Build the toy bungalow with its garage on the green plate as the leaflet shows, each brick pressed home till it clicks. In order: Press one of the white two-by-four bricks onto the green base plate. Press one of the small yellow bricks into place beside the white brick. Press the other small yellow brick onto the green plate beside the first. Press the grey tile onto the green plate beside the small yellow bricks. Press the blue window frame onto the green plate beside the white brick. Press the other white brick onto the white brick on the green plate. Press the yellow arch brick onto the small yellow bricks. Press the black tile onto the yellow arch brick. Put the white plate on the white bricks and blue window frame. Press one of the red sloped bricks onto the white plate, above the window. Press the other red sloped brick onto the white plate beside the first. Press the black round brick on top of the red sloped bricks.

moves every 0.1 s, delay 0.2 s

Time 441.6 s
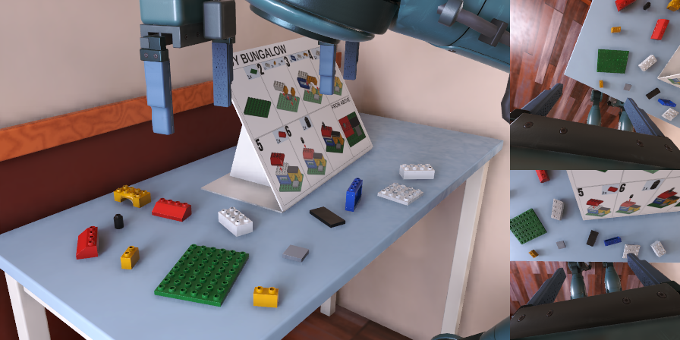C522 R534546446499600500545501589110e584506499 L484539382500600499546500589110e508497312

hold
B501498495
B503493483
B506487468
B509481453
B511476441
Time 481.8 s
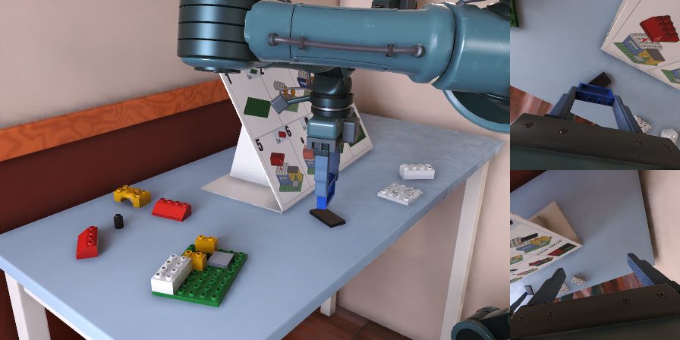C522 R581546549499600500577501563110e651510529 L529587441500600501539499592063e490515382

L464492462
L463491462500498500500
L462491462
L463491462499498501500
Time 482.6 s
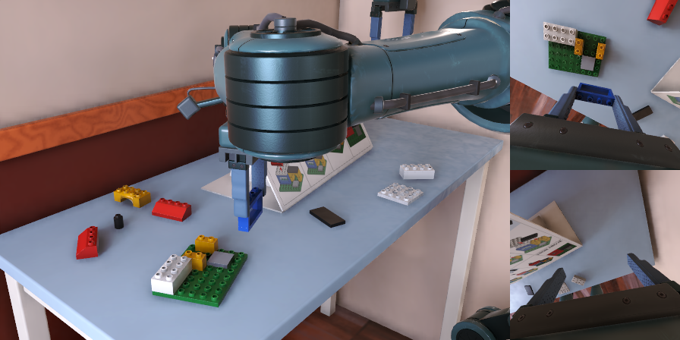C522 R581546549499600500577501563110e651510529 L496579408501600500534500594063e505521335

L470507469499498501500e514509486
L478521478
L487532487
L494530494
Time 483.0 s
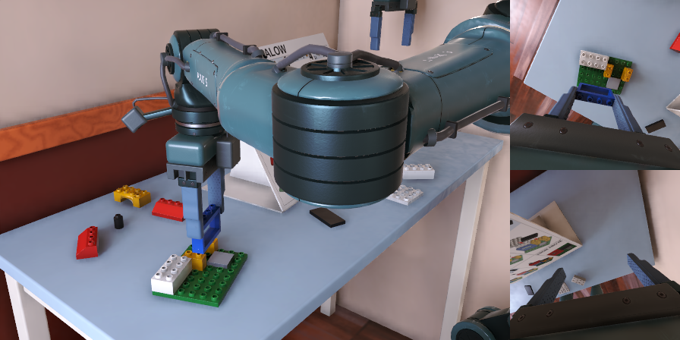C522 R581546549499600500577501563110e651510529 L482580394500600500531500595063e513526326

L498522498
L500511501
hold
hold
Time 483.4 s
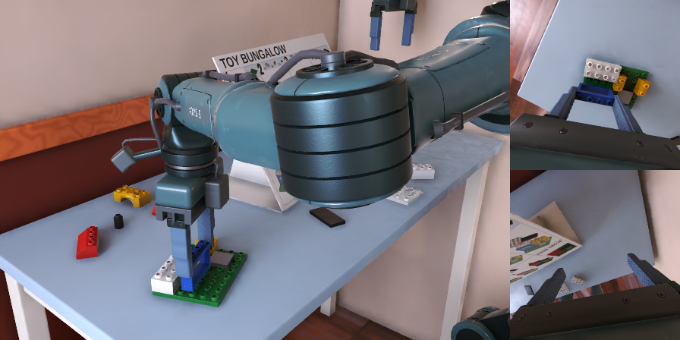C522 R581546549499600500577501563110e651510529 L480592392500600499531500595063e513525325

hold
L500500500
hold
L501501501
L502502503
L502503503
L501503501
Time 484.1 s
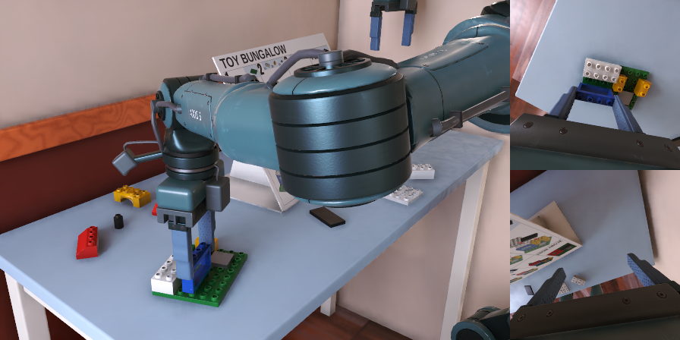C522 R581546549499600500577501563110e651510529 L480592392500600500531500595063e513525325

L500503500500499500500
L500504500
L500505500
L500506500
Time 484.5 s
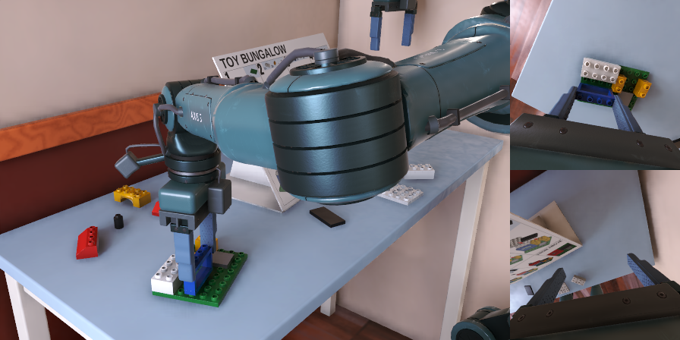C522 R581546549499600500577501563110e651510529 L481594393500600500530500595063e512525326

L500509500
L500511500
hold
L500510499
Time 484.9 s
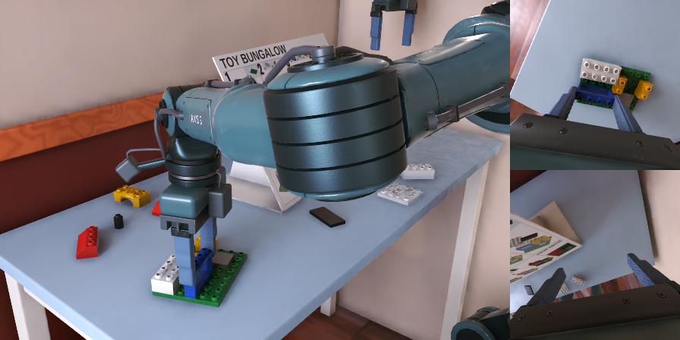C522 R581546549499600500577501563110e651510529 L481595393500600500530500595063e512525326

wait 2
L500505500
L500501500
L500500500
L500500500500500500510
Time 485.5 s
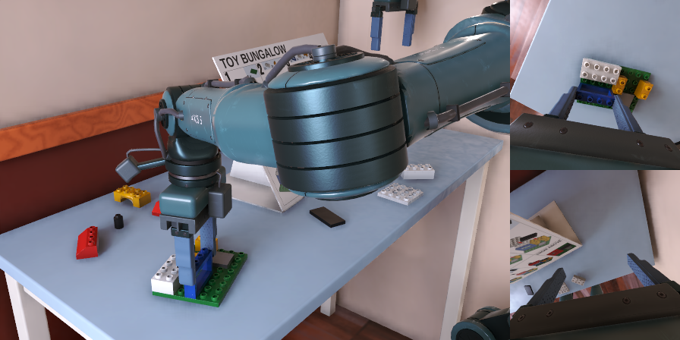C522 R581546549499600500577501563110e651510529 L481595393500600500530500595063e512525326

L500500500500500500508
hold
hold
L500498500
